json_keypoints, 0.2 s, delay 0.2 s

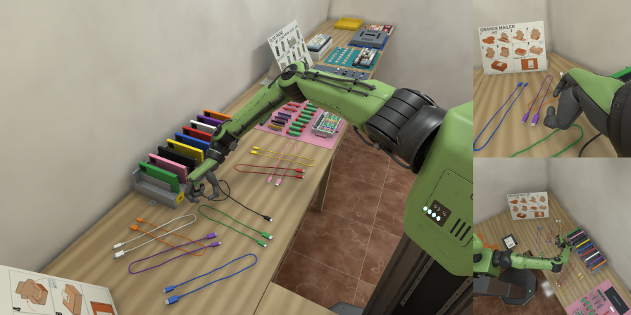R 383 -490 94, 16 62 -77, 99 -14 9, 13, tips 17 27 106, 18 67 107, 6 43 74, -10 40 66. Base. Camera 562 134 789, -33 -70 -63, -90 44 -2
{"arm": {"points": [364.4, -564.2, 186.9, 366.9, -488.0, 92.8, 399.6, -492.6, 95.8], "thumb": [16.8, 26.8, 106.3], "index": [17.6, 66.7, 107.4], "middle": [6.4, 43.2, 74.0], "ring": [-10.0, 40.4, 65.6]}, "base": [0.0, 0.0, 0.000]}

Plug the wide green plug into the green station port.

{"arm": {"points": [372.8, -515.3, 208.9, 346.6, -450.1, 110.2, 378.8, -442.5, 112.2], "thumb": [16.4, 26.9, 106.1], "middle": [6.4, 43.2, 74.2], "ring": [-10.0, 40.8, 65.2]}, "base": [0.2, 0.0, 0.000]}
